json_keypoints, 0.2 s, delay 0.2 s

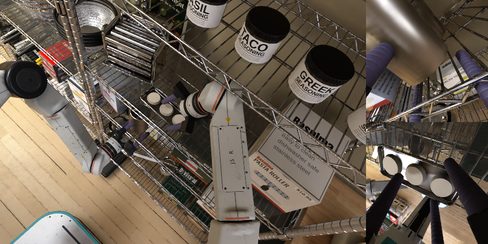R 689 -81 298, 0 45 -89, 87 -44 -22, 82. L 698 77 8, 100 0 0, 0 -86 -50, 100. Camera 338 -263 937, 47 19 -86, 63 -76 17
{"right": {"points": [688.6, -134.7, 405.3, 644.2, -58.2, 309.5, 732.8, -103.1, 286.8]}, "left": {"points": [578.5, 77.1, 8.5, 698.4, 25.0, -21.9, 698.6, 128.9, 38.6]}}

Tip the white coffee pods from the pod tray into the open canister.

{"right": {"points": [689.1, -135.1, 405.1, 651.2, -61.8, 307.8, 726.8, -100.1, 288.3]}, "left": {"points": [576.9, 76.8, 7.9, 696.9, 32.1, -17.7, 696.9, 121.1, 34.1]}}
